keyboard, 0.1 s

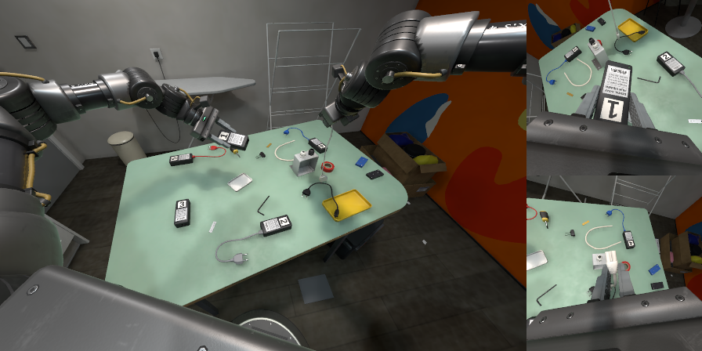R 215 284 524, 1 74 67, 85 -36 39, 14. L -122 360 536, 75 66 6, -30 41 -86, 50. Base. Head 14 46. Camera 612, 0 72 70, 100 0 0

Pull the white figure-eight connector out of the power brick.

R> d9 w7 i1 e3 j3 x7 L> a22 f12 s1 k2 q1 x10
